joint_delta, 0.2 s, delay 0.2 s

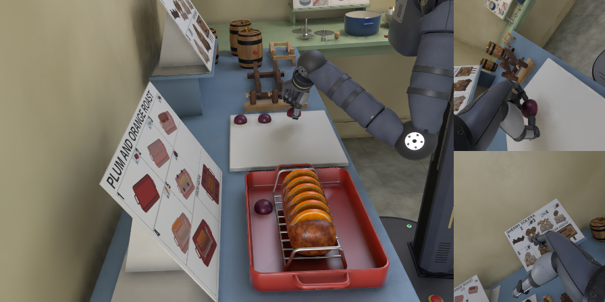R joints 38 67 -12 140 -124 59 -67, 480 -179 429, 42 84 -35, 90 -43 5, 96, tips 15 -12 123, 21 106 124, 4 106 125, -13 107 122, -28 104 102. L joints 8 23 -20 124 49 -85 -54, 409 100 53, 27 1 -96, -5 100 0, 22, tips 17 -21 106, 17 -72 108, 6 -44 68, -10 -41 61, -21 -40 55. Torso joints 766. Base. Camera 412 1250 591, 15 -86 -50, -99 -14 -6

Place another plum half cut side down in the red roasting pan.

R500500500501500500501500 L390611661552630515431497t500499499i500503499m500500500r500500500l500500500 B500500500
